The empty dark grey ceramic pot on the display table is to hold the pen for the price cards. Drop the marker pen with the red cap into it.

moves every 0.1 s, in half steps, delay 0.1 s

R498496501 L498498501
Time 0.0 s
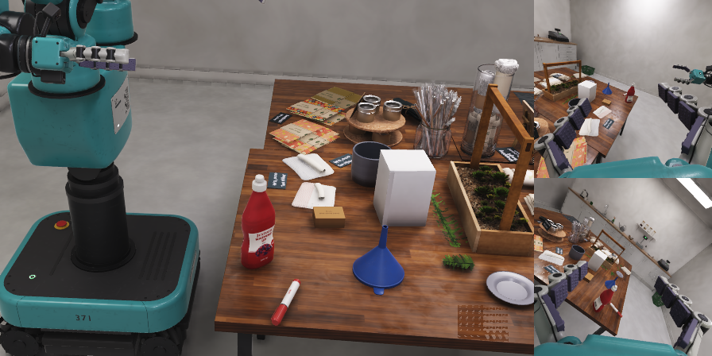C530 R443585504599507509511456411116e385502546 L488582632531507405415458469116e418501676

R508508494498498504500
R525526480497494512500
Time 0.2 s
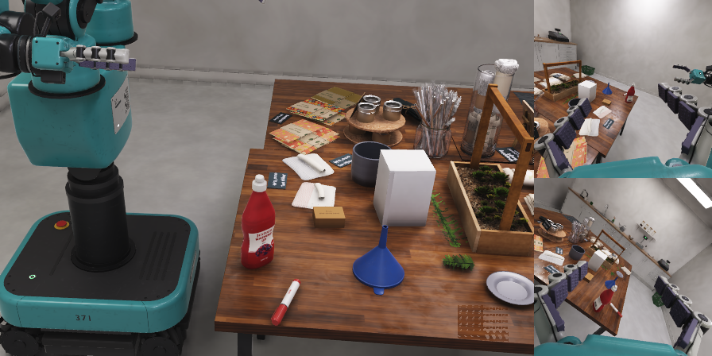C530 R444585504599507509511456411116e385502546 L488582632531507405415458469116e418501676

R542548462494490519500
R556562447493488527500 L498496501
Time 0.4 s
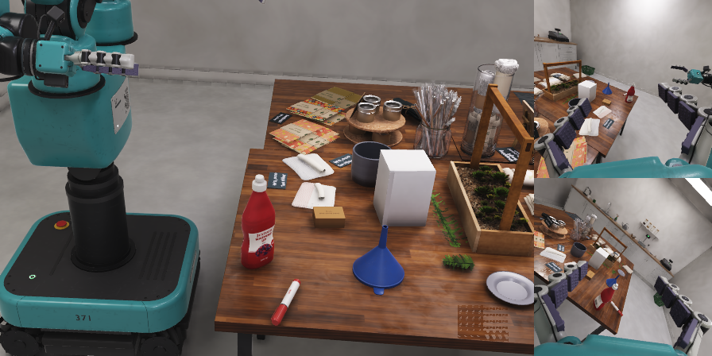C530 R447589501598513512516456412116e386503543 L488582632531507405415458469116e418501676

R564574439489486533500
R571578434487484537500
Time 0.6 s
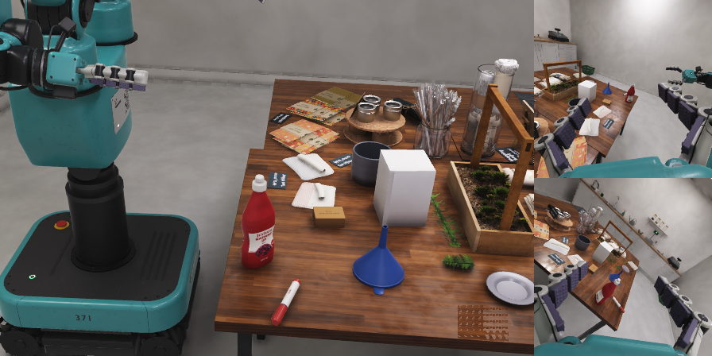C530 R453596496596522516524455414116e389505539 L488582632531507405415458469116e417500676

R575580433485482538500
R576580431485482538487
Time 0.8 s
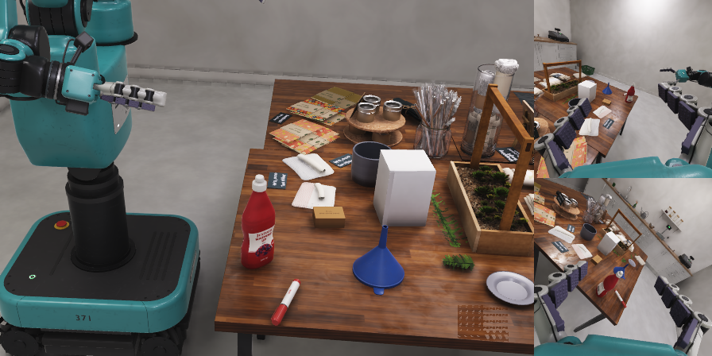C530 R460604489592534520534455418116e393507535 L488582632531507405415458469116e417500676

R576582431483482537500
R574582429483484537473
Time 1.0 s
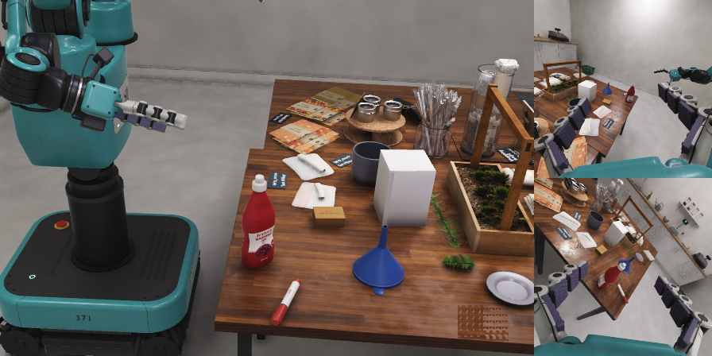C530 R467611483586545524544456422114e398510531 L488582632531507405415458469116e417500676

R574580429483482537500
R574580429481482536477
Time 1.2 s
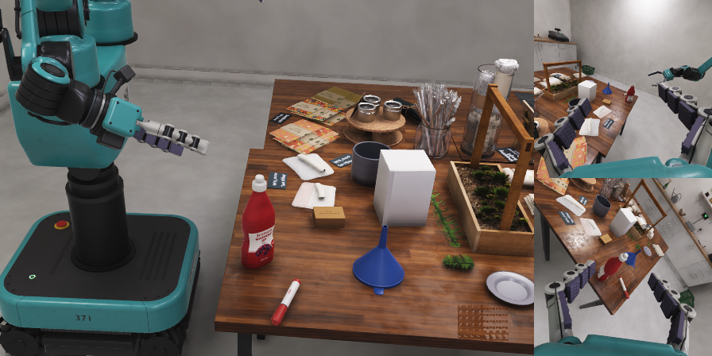C530 R474619477579555526554457427089e403514526 L488582632531507405415458469116e417500676

R574580429481482536500
R576582431481482536483
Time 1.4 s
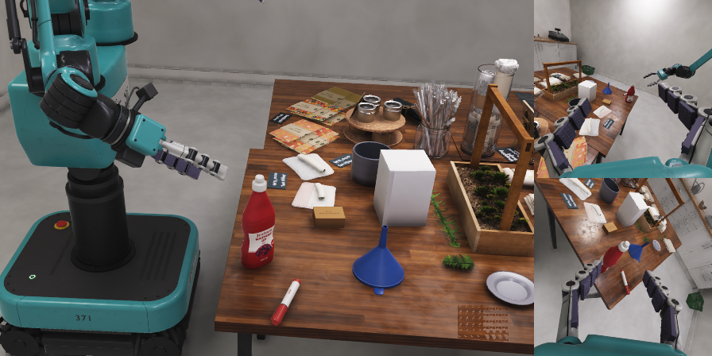C530 R481627470571565528562460433076e409519522 L488582632531507405415458469116e417500676

R576582431480480534500
R574582432480480534484
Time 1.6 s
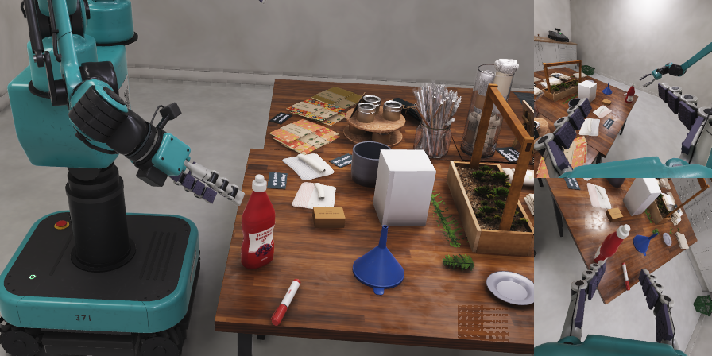C530 R488634464562573528571464439061e415525518 L488582632531507405415458469116e417500676

R572584433479480532500
R571586434479480532485
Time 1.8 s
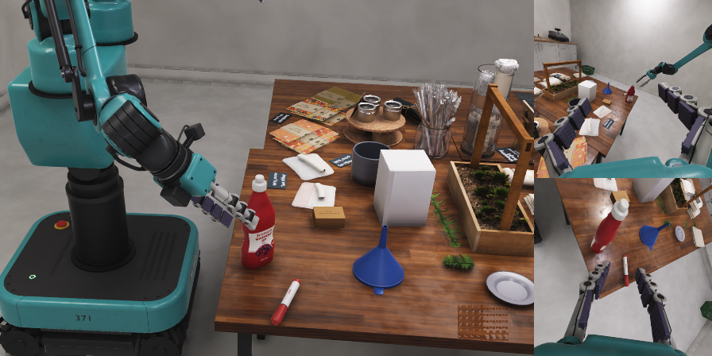C530 R494642458552581528578468446048e422533514 L488582632531507405415458469116e417500676

R565586440481480531500
R560582447481480528500
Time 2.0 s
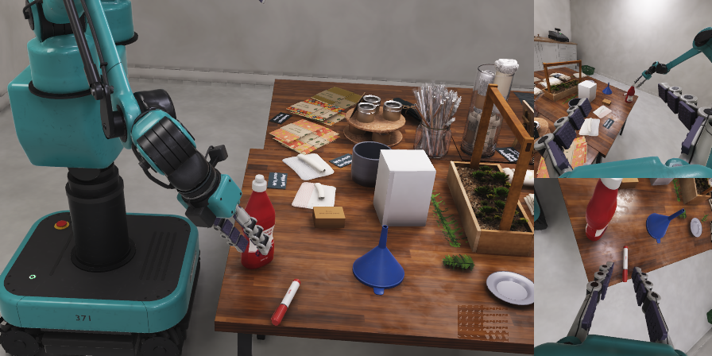C530 R501650452542587526584473453035e428542511 L488582632531507405415458469116e417500676

R548570460484484522500
R536556471486488518500
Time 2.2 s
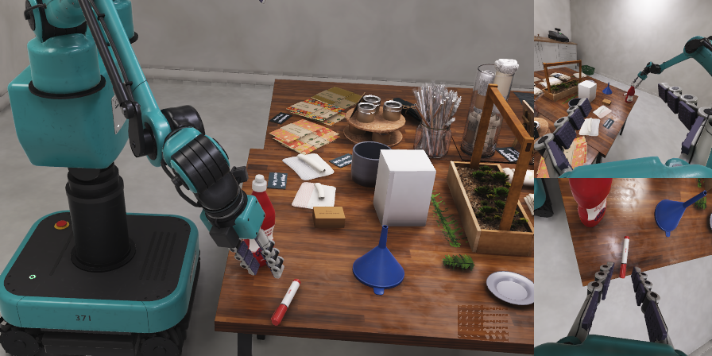C530 R506658448533591524589478460035e433551510 L488582632531507405415458469116e417500676

R520536483491492511500
hold
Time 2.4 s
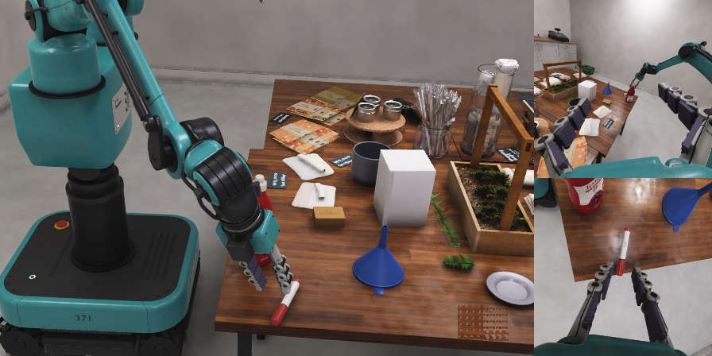C530 R508662446529593522591481463035e436557509 L488582632531507405415458469116e417500676

hold
hold
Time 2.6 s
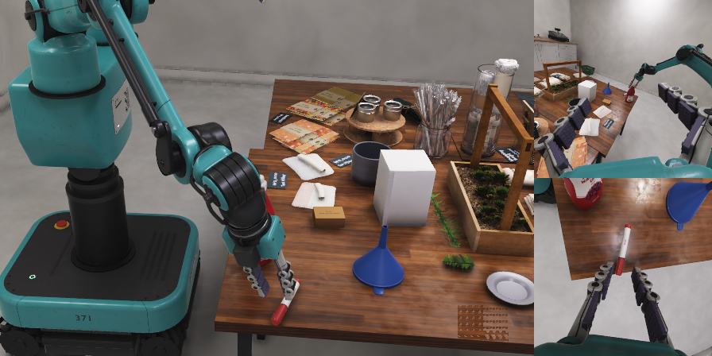C530 R508663446528594522591481464035e436558509 L488582632531507405415458469116e417500676

hold
hold
hold
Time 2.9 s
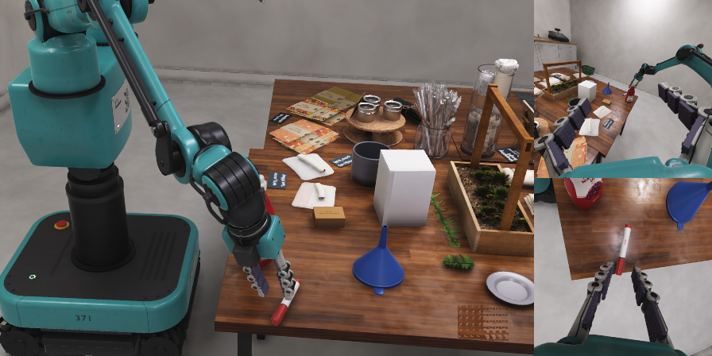C530 R508663446528594522591481464035e436558509 L488582632531507405415458469116e417500676

hold
R497492502
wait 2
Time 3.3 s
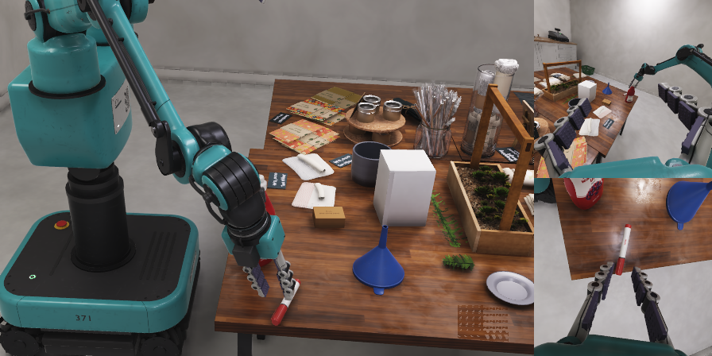C530 R508662446528594522591481464035e436557509 L488582632531507405415458469116e417500676

R498494501
hold
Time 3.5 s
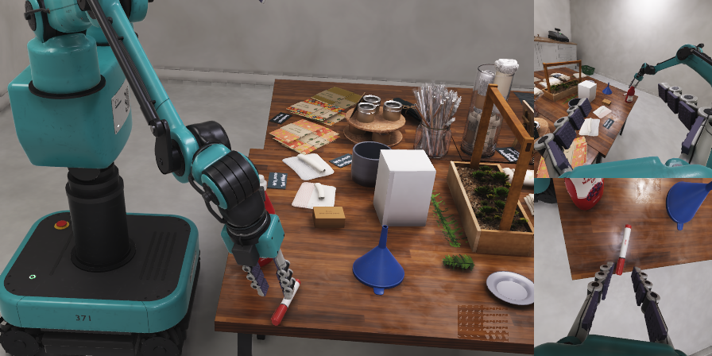C530 R508662446528594522591481464035e436557509 L488582632531507405415458469116e417500676

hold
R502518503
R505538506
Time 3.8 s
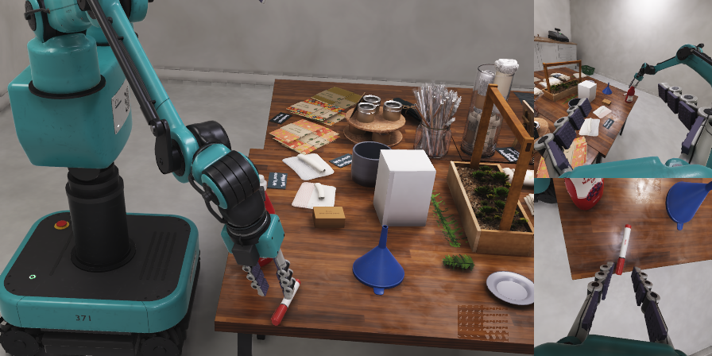C530 R508663446528594522591481464035e436558509 L488582632531507405415458469116e417500676

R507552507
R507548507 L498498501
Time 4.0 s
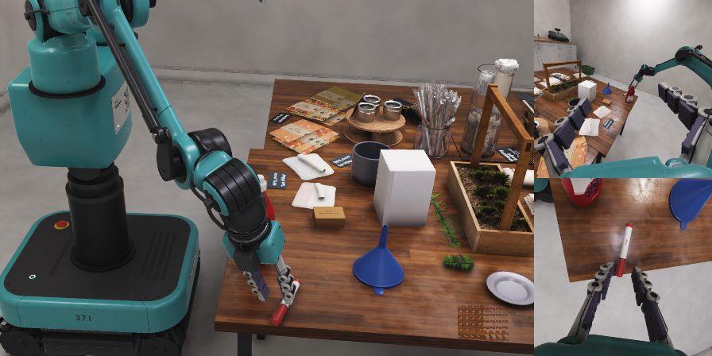C530 R509668446528594522591481464035e437561508 L488582632531507405415458469116e417500676

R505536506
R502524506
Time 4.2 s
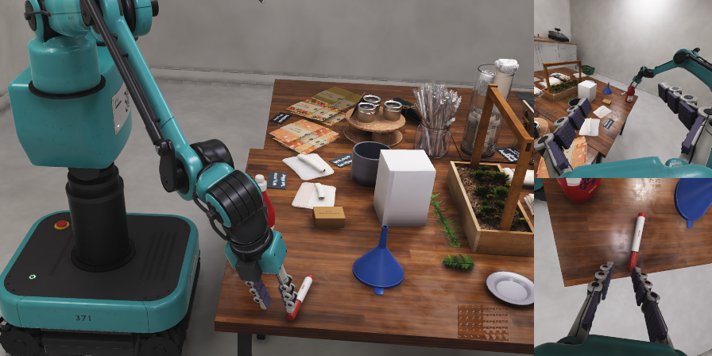C530 R510672447528593522591481464035e438564508 L488582632531507405415458469116e417500676

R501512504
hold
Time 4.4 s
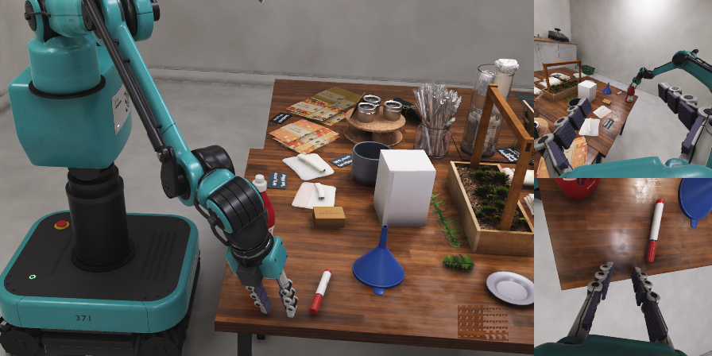C530 R510674447528593522591481464035e438565508 L488582632531507405415458469116e417500676

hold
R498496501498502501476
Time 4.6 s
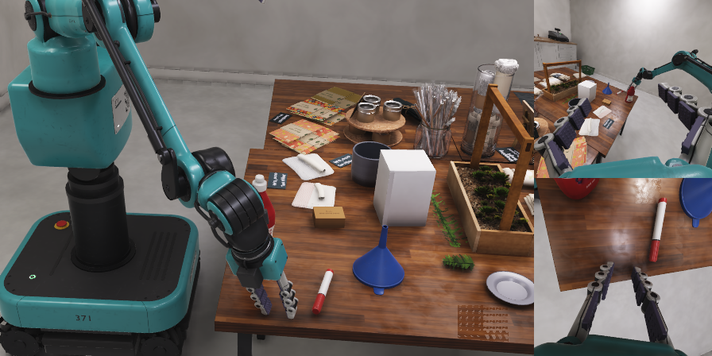C530 R510674447528594522591481464035e438566508 L488582632531507405415458469116e417500676

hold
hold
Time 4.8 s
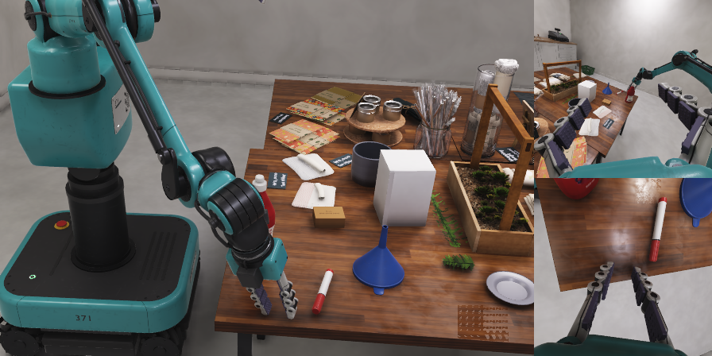C530 R510674447528594521591481463030e438565508 L488582632531507405415458469116e417500676

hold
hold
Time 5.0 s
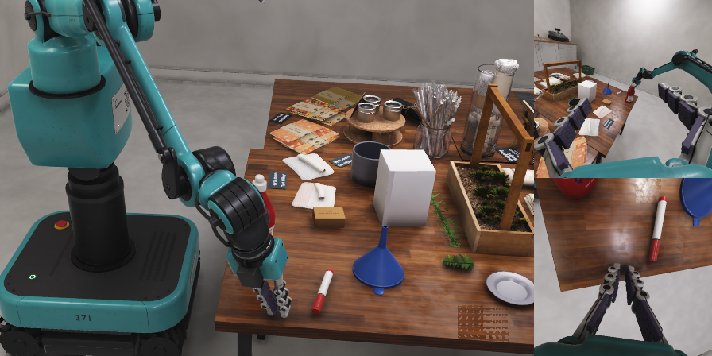C530 R510674447528594521591481463011e439565508 L488582632531507405415458469116e417500676

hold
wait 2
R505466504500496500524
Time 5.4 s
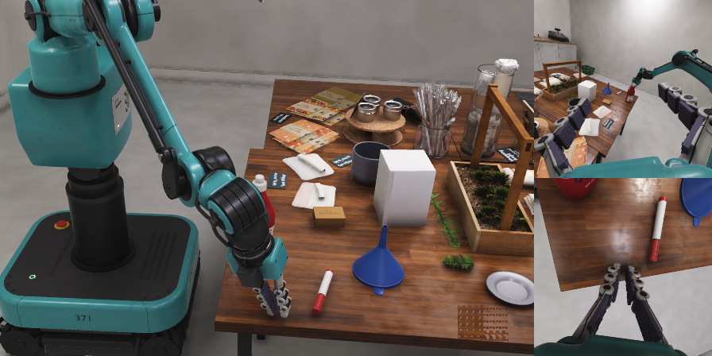C530 R510674447528594521591481463011e439565508 L488582632531507405415458469116e417500676

R515438507502492499500
R536428516502490499500
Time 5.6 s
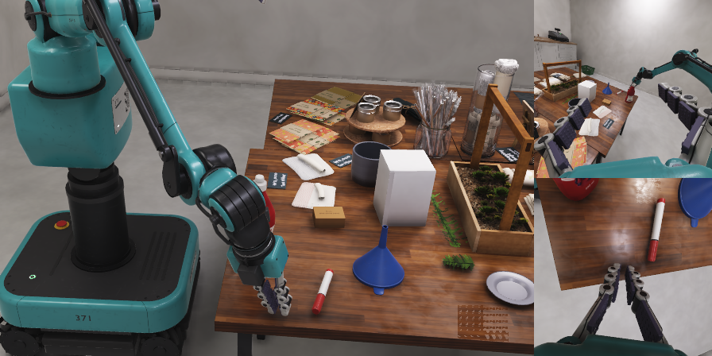C530 R511670447527594522592482465011e439563509 L488582632531507405415458469116e417500676

R555442522501490502500
R570478528501492502500
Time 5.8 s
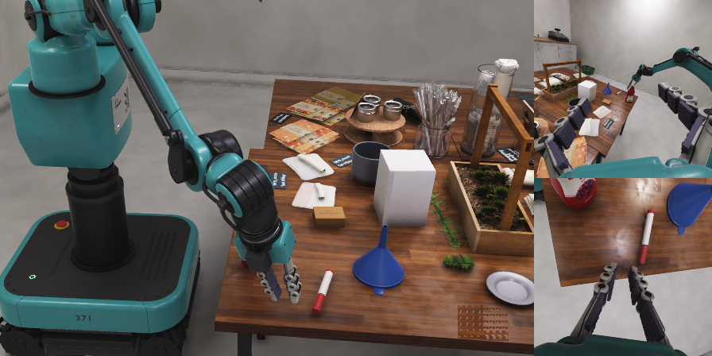C530 R515664449526594523593482468035e440562510 L488582632531507405415458469116e417500676

R573514529501492502500
R559540527
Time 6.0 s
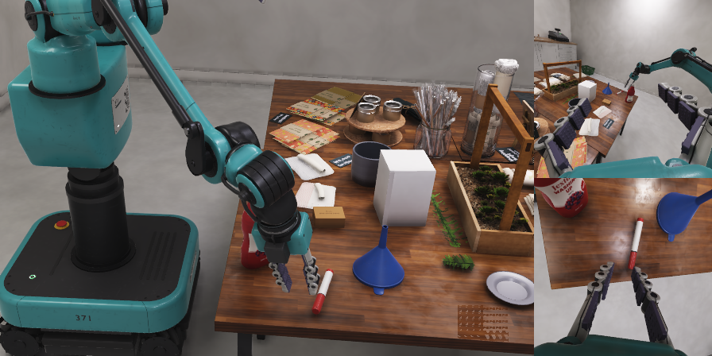C530 R522665452525594524594483470035e443566511 L488582632531507405415458469116e417500676

R538546522
R518532514499500498500
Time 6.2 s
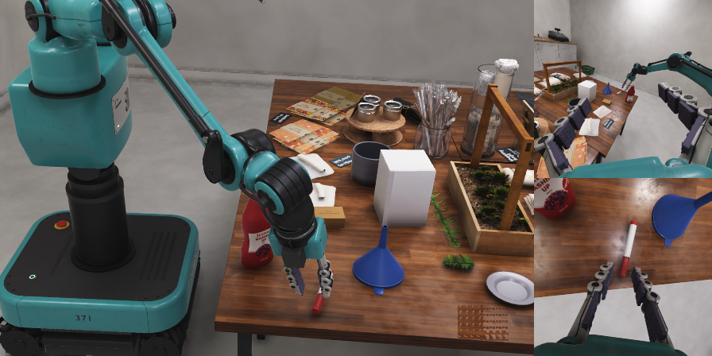C530 R526670453524594525594483471035e446572512 L488582632531507405415458469116e417500676

hold
hold
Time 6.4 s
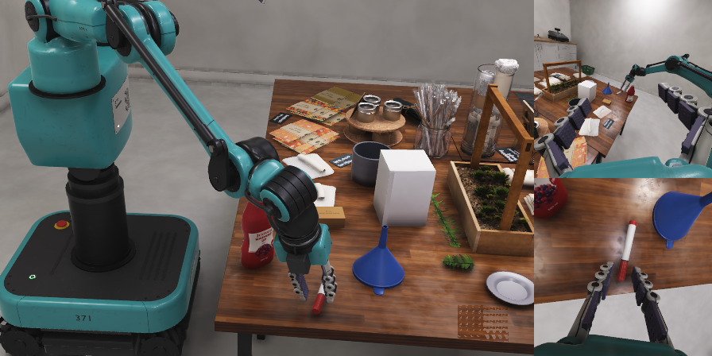C530 R527672454525594525594483471035e446574512 L488582632531507405415458469116e417500676

hold
hold
R498498501497500500500
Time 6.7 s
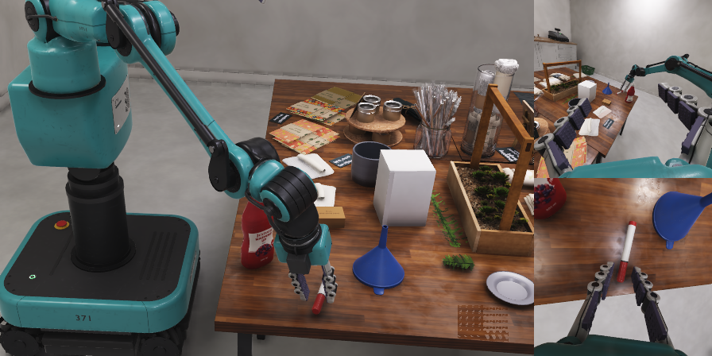C530 R527672454525594524594483471035e446574512 L488582632531507405415458469116e417500676

R500504503494502502500
R501506504491502501500
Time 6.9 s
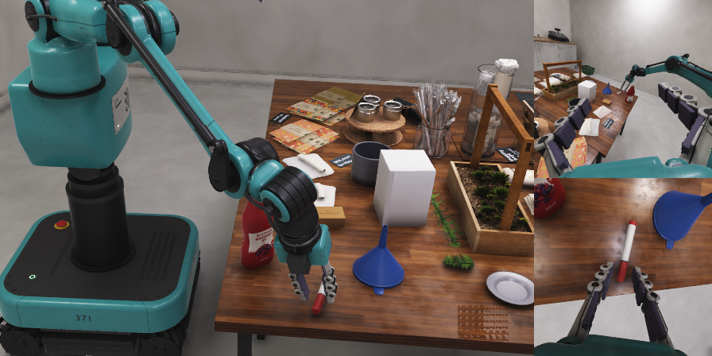C530 R527672454525594523594482471035e446573513 L488582632531507405415458469116e417500676

R502508506491502501500
R502508506492502503500
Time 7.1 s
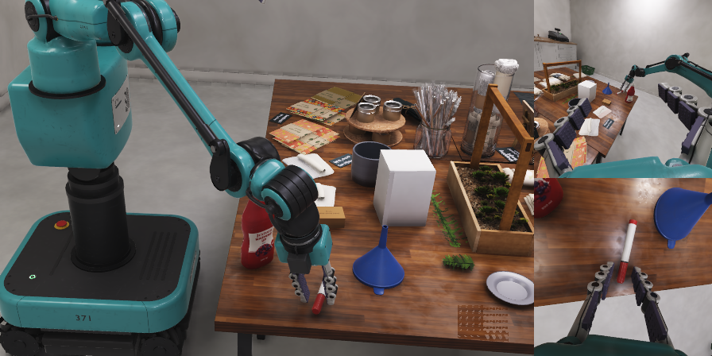C530 R528673455524595520594482471035e447572513 L488582632531507405415458469116e417500676

R504508505492502503500
hold
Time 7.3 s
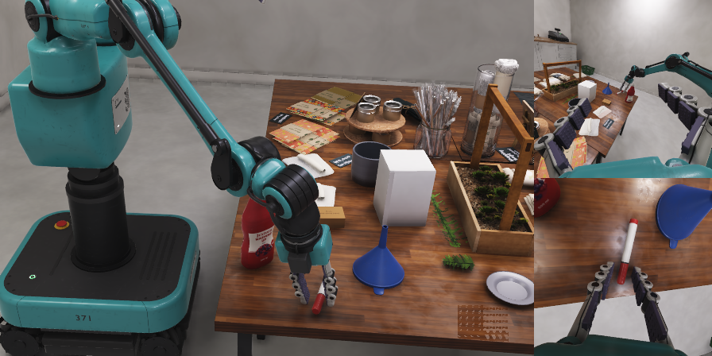C530 R528675455524595518594482471035e448571514 L488582632531507405415458469116e417500676

hold
hold
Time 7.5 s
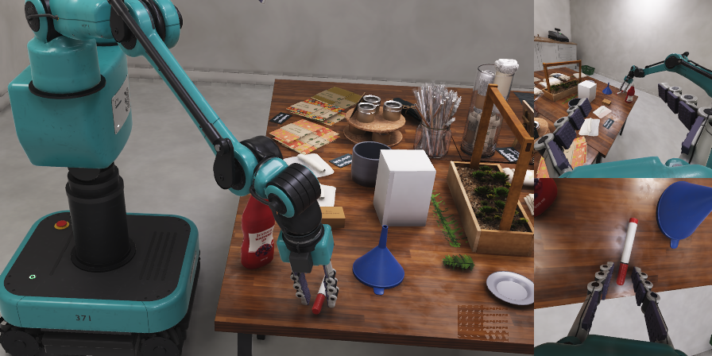C530 R528675455523596517594483470035e448571514 L488582632531507405415458469116e417500676

R498496501500500500476
hold
hold
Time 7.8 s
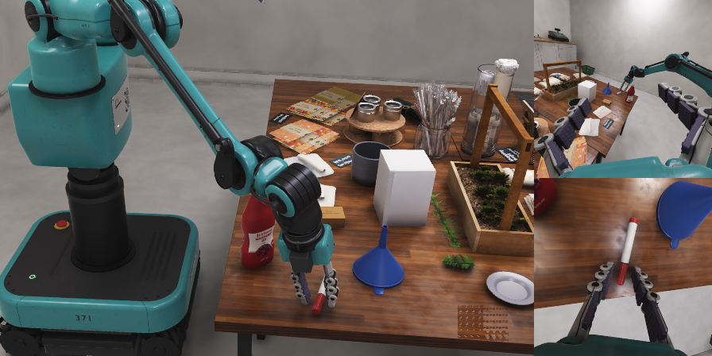C530 R528675455523596517594483470032e448571514 L488582632531507405415458469116e417500676

hold
hold
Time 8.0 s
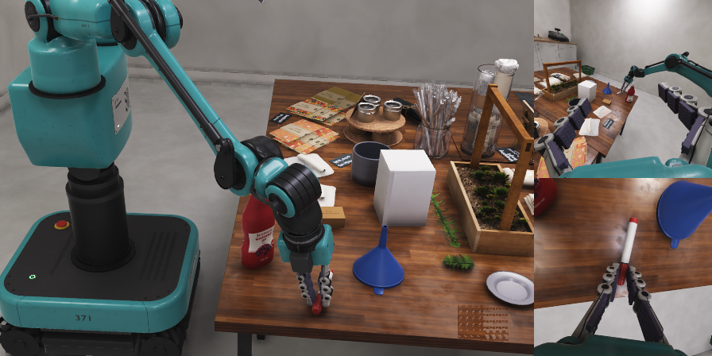C530 R528675455523596517594483470014e448571514 L488582632531507405415458469116e417500676

hold
R500496503500500500496
hold
hold
R498496501
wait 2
R496468508498494494500
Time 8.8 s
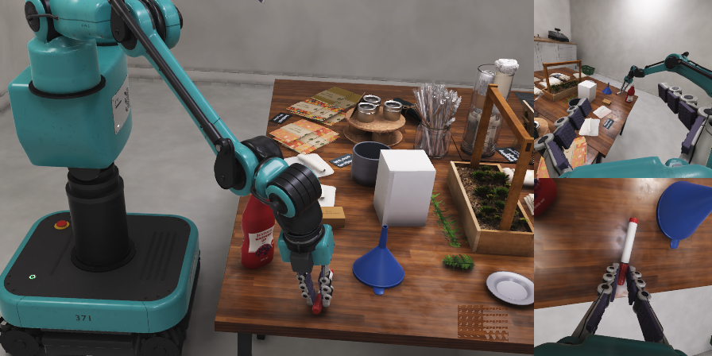C530 R528675455523596517594483470014e448571514 L488582632531507405415458469116e417500676

R495440516495484489500
R497410534489476485500
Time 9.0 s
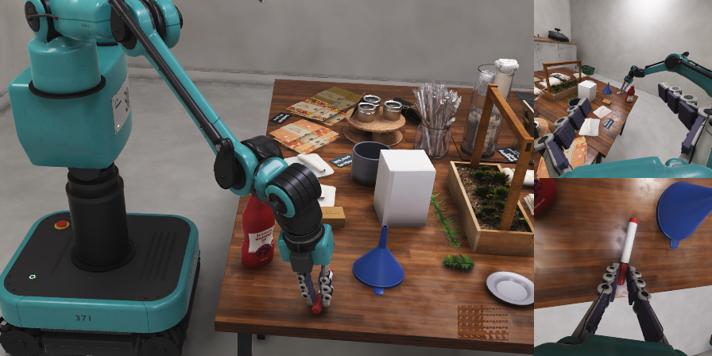C530 R528673456524595517594481472014e447566515 L488582632531507405415458469116e417500676

R505398551487470482500
R514396574484466482500
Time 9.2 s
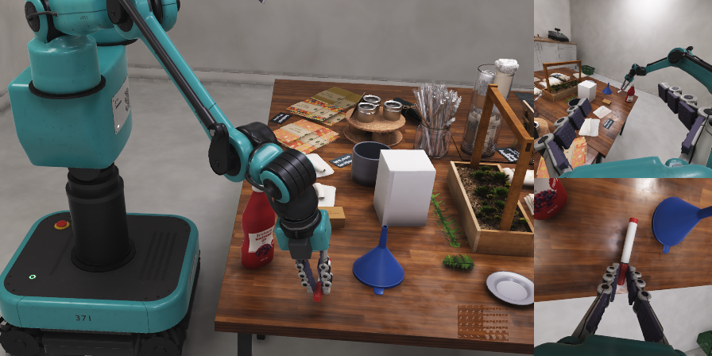C530 R528665459528595516595476481014e446555518 L488582632531507405415458469116e417500676

R523402590483464480500
R529412602480464480500
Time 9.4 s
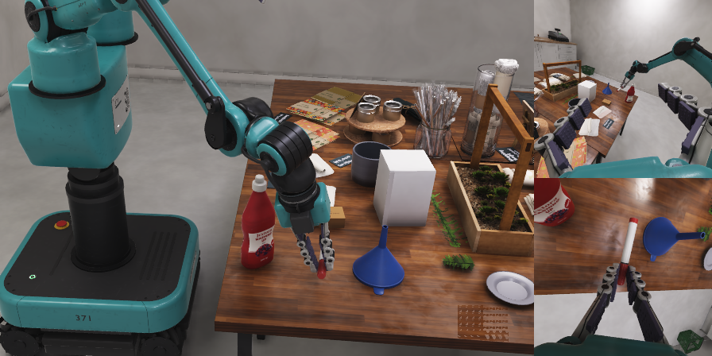C530 R530656465532594514595469492014e444544523 L488582632531507405415458469116e417500676

R535420610479464481500
R539428615476464480500
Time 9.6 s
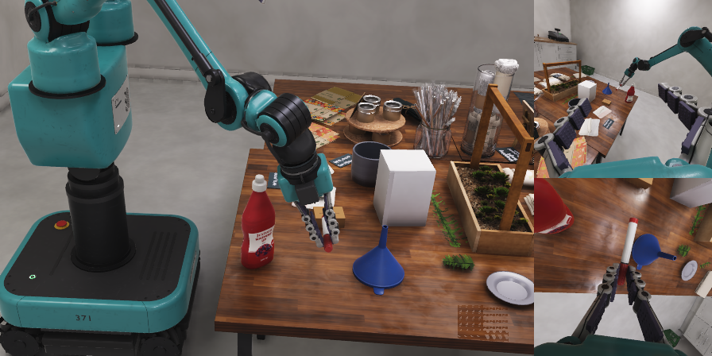C530 R533648474536593512593463505014e443536529 L488582632531507405415458469116e417500676

R543436617474464482500
R544444619474466482500
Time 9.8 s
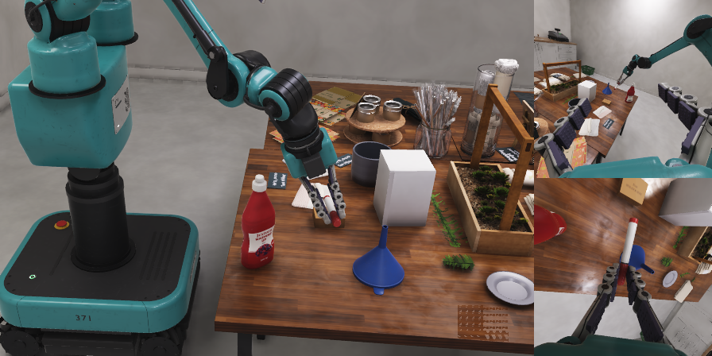C530 R536642484540591509589459518014e442529536 L488582632531507405415458469116e417500676

R547450619473466483500
R548454621471468484500
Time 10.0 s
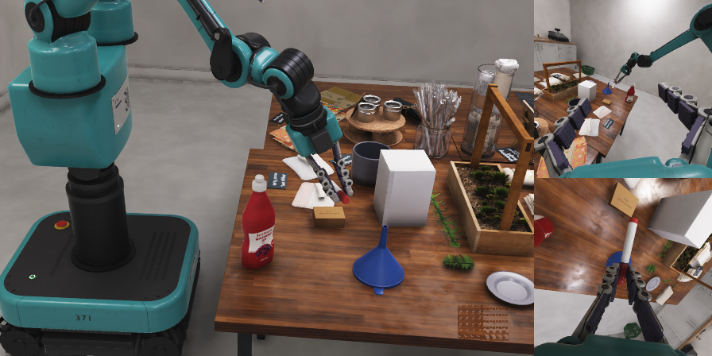C530 R540638495544590506585456531014e441524542 L488582632531507405415458469116e417500676

R549458623469468485500
R550464624468470486500
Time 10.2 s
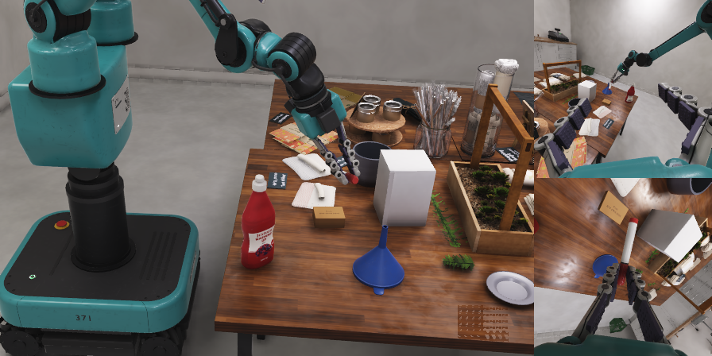C530 R545634506548588502579456543014e441520549 L488582632531507405415458469116e417500676

R553468625466470487500
R555472623466470490500
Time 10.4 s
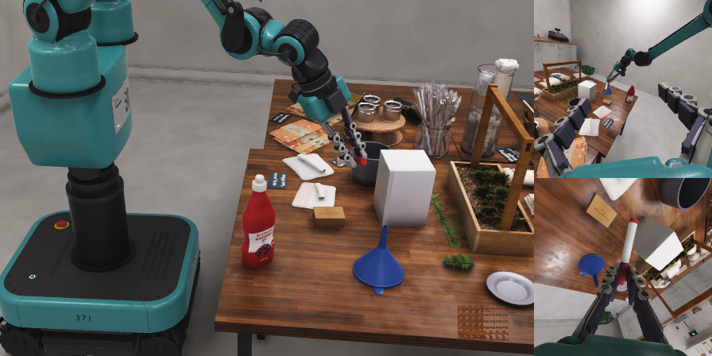C530 R550631517551586498573458555014e441518555 L488582632531507405415458469116e417500676

R556476622464472491500
R559482623463472493500
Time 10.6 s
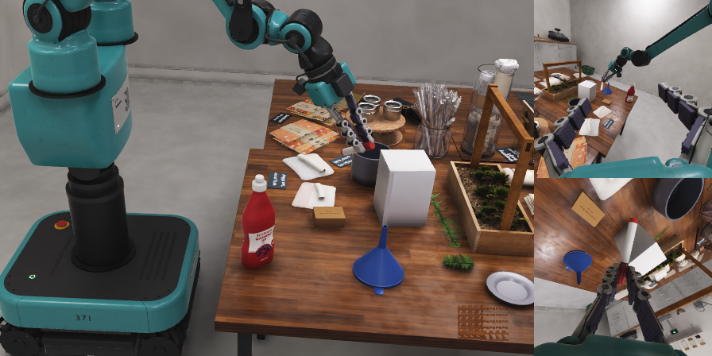C530 R555629528554584493566463565014e442517561 L488582632531507405415458469116e417500676

R559486623461472494500
R561492622460474496500
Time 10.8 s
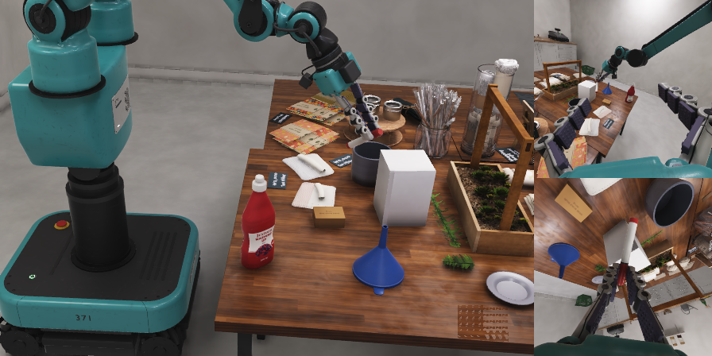C530 R560628538556582488559470575014e444517566 L488582632531507405415458469116e417500676

R563498618462476498500
R563508608464478499500
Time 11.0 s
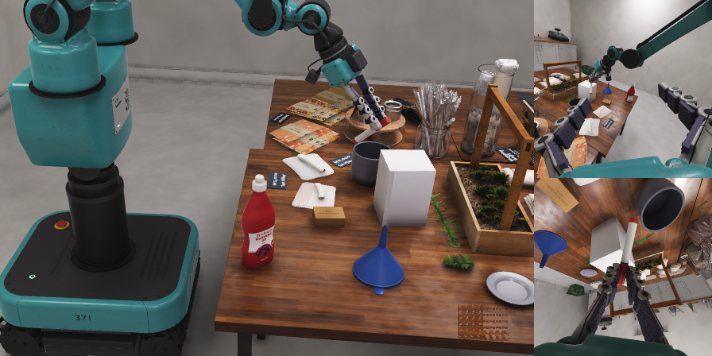C530 R566628549558579483553479582014e447519572 L488582632531507405415458469116e417500676

R561516594467480499500
R550520570474484502500
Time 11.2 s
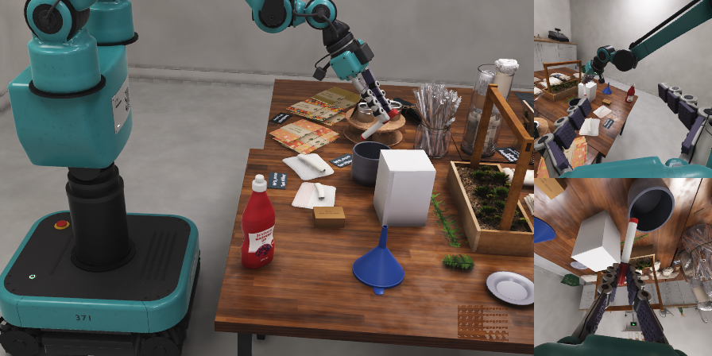C530 R572629559560577478547489587014e451522577 L488582632531507405415458469116e417500676

R537520547480488502500
R520514525488492501500
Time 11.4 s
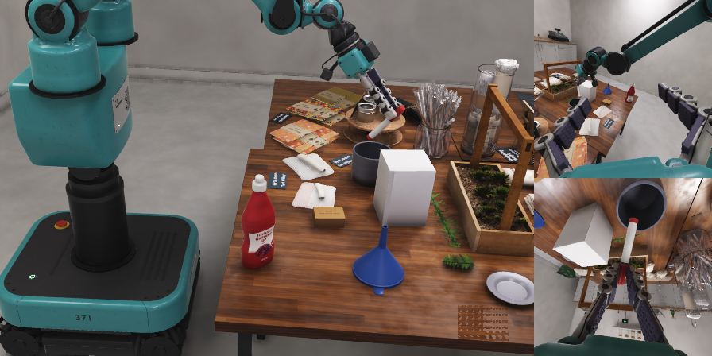C530 R576631565560576474543496590014e454526580 L488582632531507405415458469116e417500676

hold
hold
